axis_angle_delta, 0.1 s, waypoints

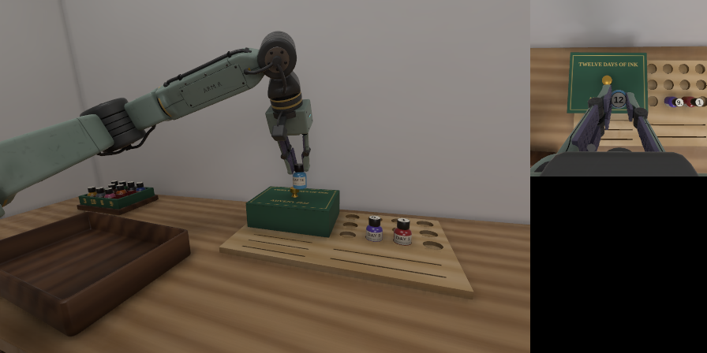R 771 -273 180, 45 -1 -89, -2 -100 0, 22. Base. Camera 184 -436 293, 90 38 -23, 38 -92 -6

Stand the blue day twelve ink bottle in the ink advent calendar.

position: 0.9 5.7 0.0; rotation: 0.09 0.97 0.21 0.8; gripper: 1.3
